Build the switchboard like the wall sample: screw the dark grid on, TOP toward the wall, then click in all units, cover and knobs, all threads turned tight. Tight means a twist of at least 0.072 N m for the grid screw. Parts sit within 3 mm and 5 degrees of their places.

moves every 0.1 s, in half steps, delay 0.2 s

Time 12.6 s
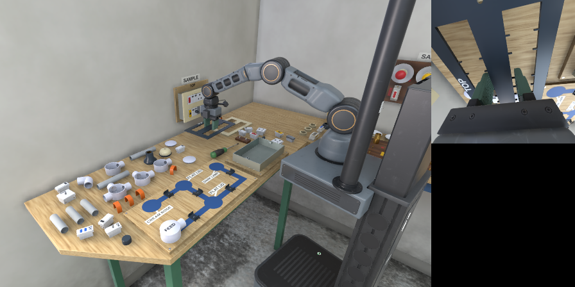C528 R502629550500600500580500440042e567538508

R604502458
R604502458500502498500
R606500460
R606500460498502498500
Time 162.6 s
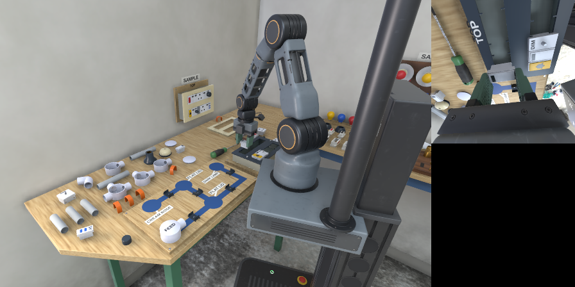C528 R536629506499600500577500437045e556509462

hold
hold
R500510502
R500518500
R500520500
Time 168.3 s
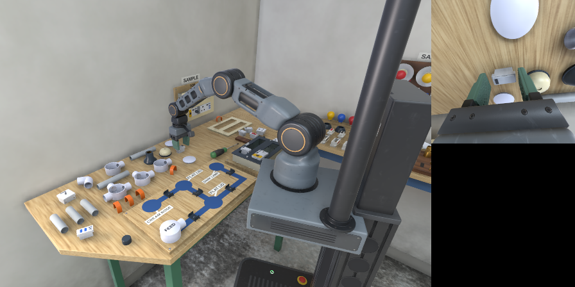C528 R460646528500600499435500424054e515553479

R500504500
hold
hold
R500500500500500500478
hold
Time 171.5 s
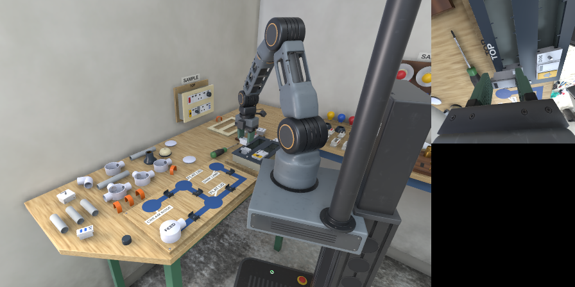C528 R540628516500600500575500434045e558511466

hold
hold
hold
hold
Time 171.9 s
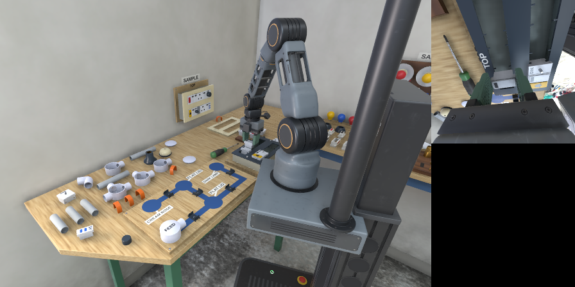C528 R544631515500600500578500437045e559512468

R498506500
R498512500
R498516500
R498516500
R500510500
hold
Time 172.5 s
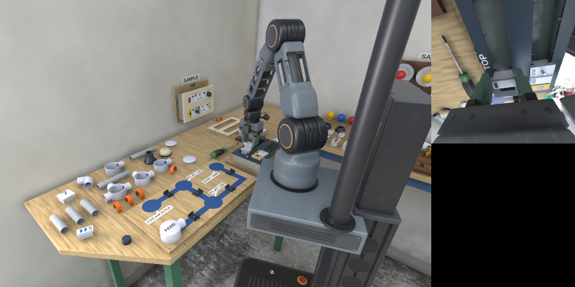C528 R544633515500600500578500437045e558513470

R500500500
hold
R500502500
R500510500
R500520500
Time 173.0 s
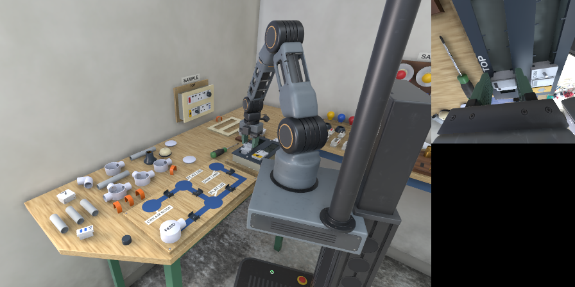C528 R543634515500600500577500437045e558513471

R500524500
R500524500
R500526500
R500532502
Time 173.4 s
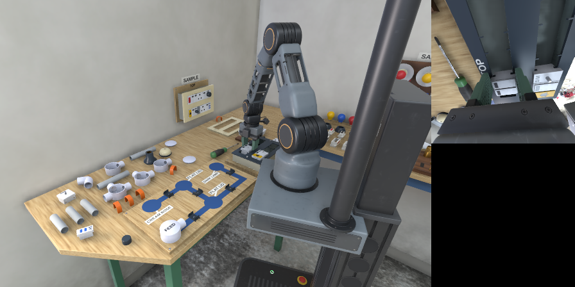C528 R544638515500600500578500437045e557515473

hold
hold
R500518500
R500508500500502498510
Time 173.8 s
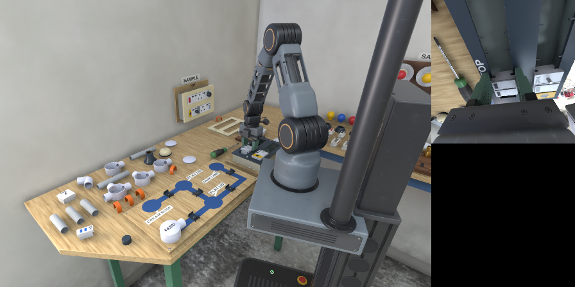C528 R544638515499600500578500437045e557515474

R500500500500502498509
R500496500
hold
R500496500
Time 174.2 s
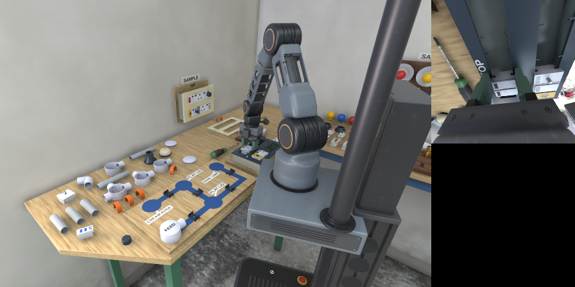C528 R544638515500600500577500437045e557515473

hold
hold
hold
hold
R500484502
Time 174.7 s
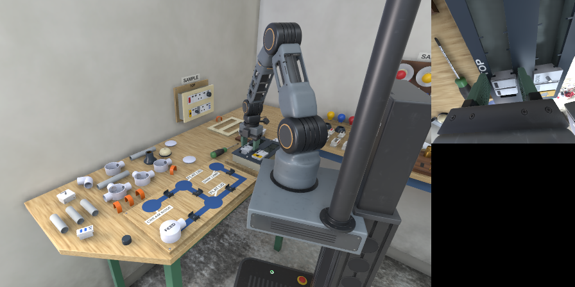C528 R543637515500600500577500436054e557515473

R500468508
R498470534
R496482564500504500500
R494494592500508500500
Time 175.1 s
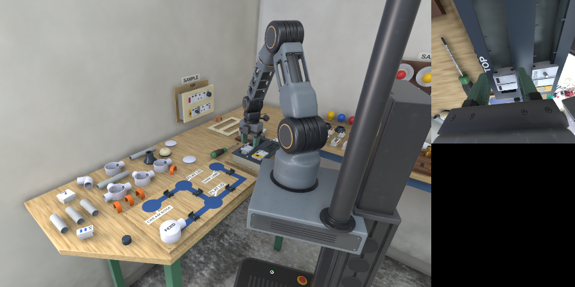C528 R543633517500600500577500436054e558513471

R494498606500512500500
R494500612500514500500
R494500614502514500500
R494500612502514500500
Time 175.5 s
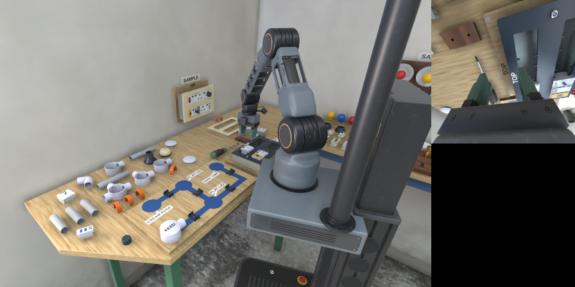C528 R542632541500600499571499430054e557522482

R494500612502514500500
R492500612500514500500
R494506608500512500500
R496522582502508500500
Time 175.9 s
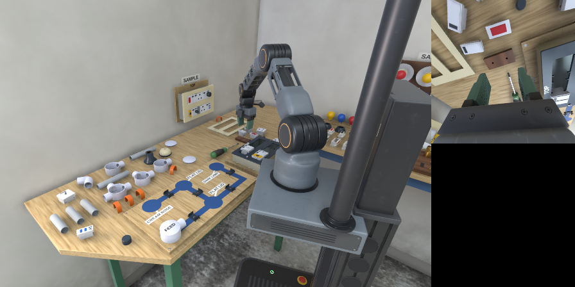C528 R541631566500600499564499423054e556537495

R496538552
R498542526
R498536508
R500520500
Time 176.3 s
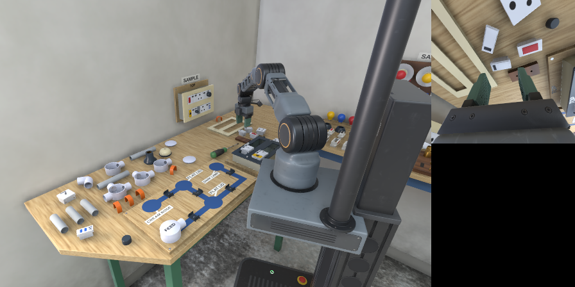C528 R541638579500600500561499421054e556553503

hold
R500500500
hold
R498502500
R498512498500498500500
R496522498500496500500
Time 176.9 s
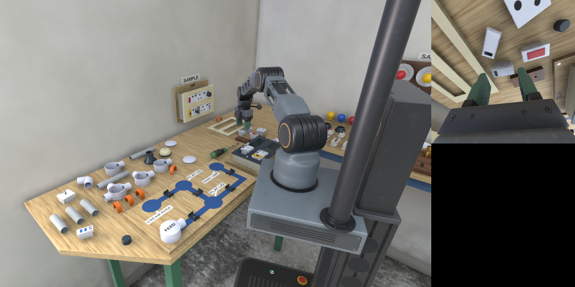C528 R540641579500600500561500421054e556555503

R498528500500496500500
R500526500
R500518500
R500512500
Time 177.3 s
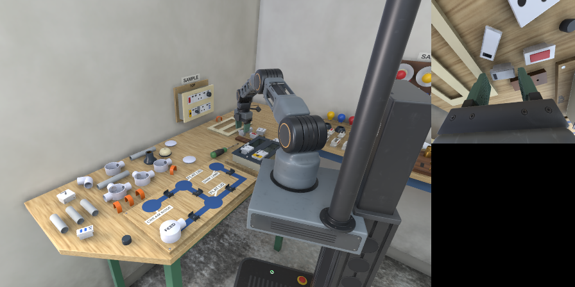C528 R540645578500600500563500422054e555557504

hold
hold
R500500500500500500478
hold
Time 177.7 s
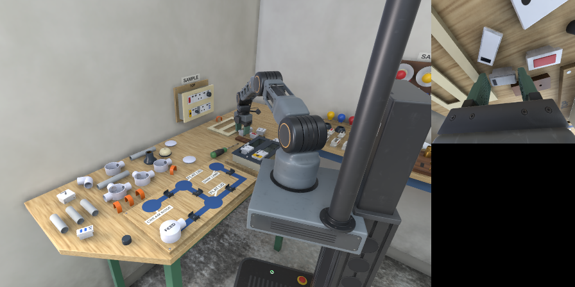C528 R540648579500600500563500422054e555559504

hold
hold
hold
hold
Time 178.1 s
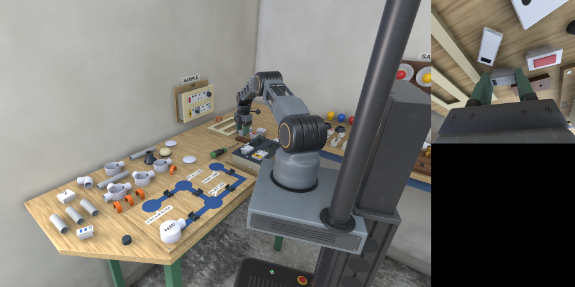C528 R540648579500600500563500422045e555559505

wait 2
R500482500
R500460498
R502436492
R504424480
R514428446500496500500
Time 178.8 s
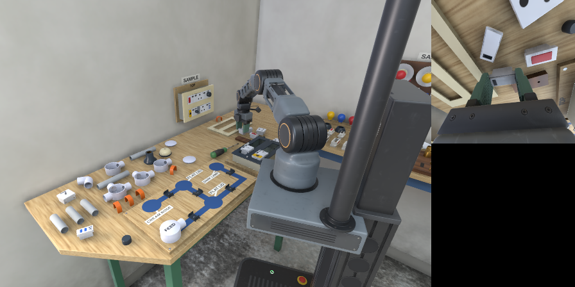C528 R540642578500600500563500422045e556553503

R524444410500492500500
R530466388498488500500
R532488380498484500500
R532500378498482500500
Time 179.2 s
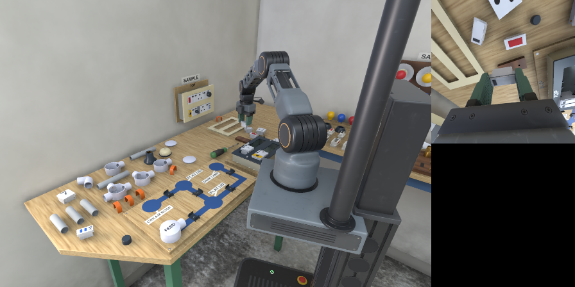C528 R544628564500600501566501425045e558531491

R532502380498482500500
R528502394498486500500
R522506416498490500500
R514514446
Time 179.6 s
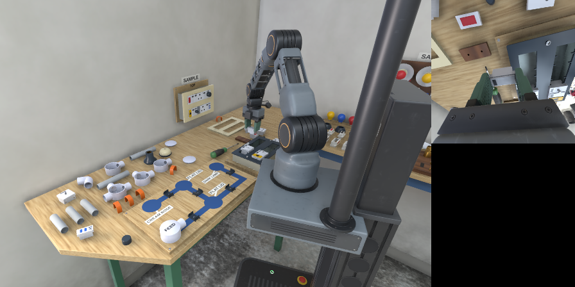C528 R550627537500600501575501434045e562517476

R508520470
R504514488
R502506496
hold
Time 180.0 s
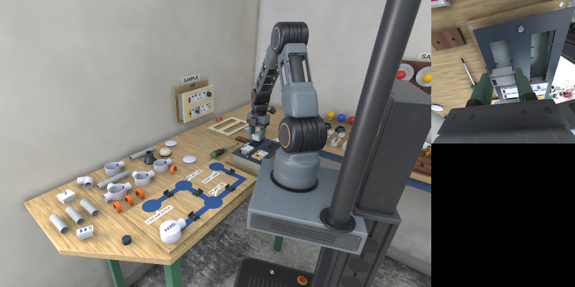C528 R553630527500600500577500436045e563514474

R500500500
hold
R500508500
R498516500
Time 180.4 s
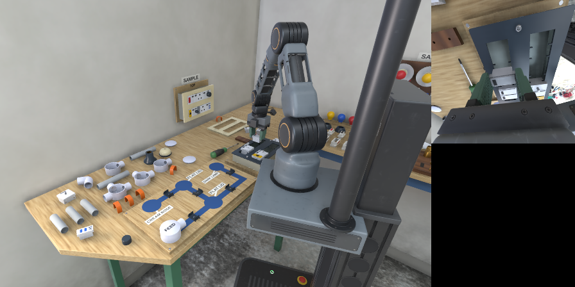C528 R553631527500600500577500436045e563515474

R498518500
R500516500
hold
hold
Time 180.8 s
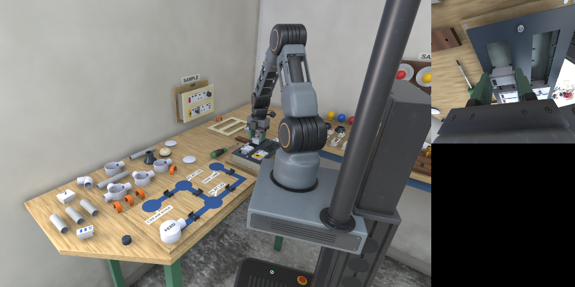C528 R553634526500600500577500436045e562516476

R500500500
hold
R500502500
R500510500
R500520500
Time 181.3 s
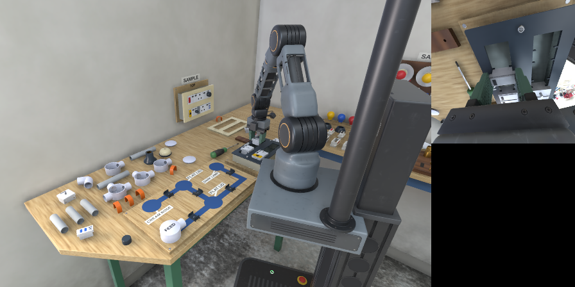C528 R553635526500600500577500436045e562517477

R500524500
R500524500
R500524500
R500530502
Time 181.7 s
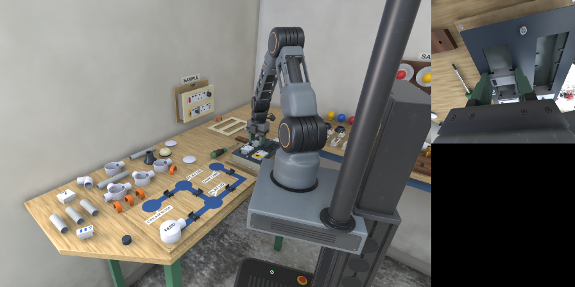C528 R553638526500600500577500436045e562518479

R500532500
R500530500
R500520500
R500510500500500500510
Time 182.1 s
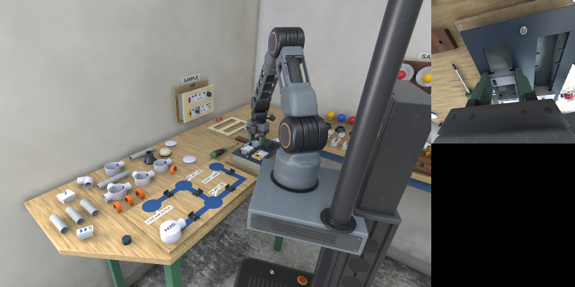C528 R553638526500600500577500436045e562519479

R500504500500500500509
R500498500
hold
R500496500
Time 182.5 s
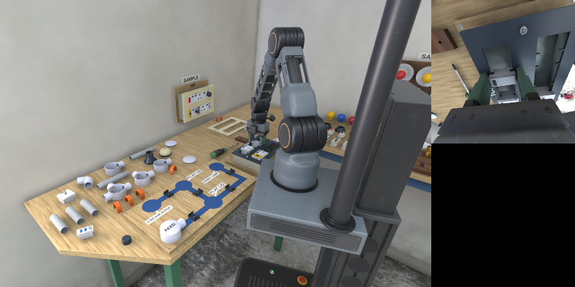C528 R553638527500600500577500436055e562518479

hold
hold
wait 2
R500482502
R500466508
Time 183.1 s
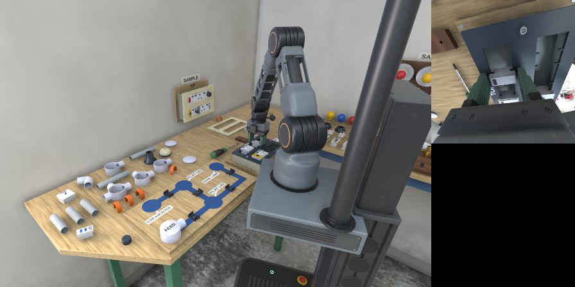C528 R553638527500600500577500436054e562518479

R502468536
R502480570500502500500
R502492598500506500500
R502498614500510500500
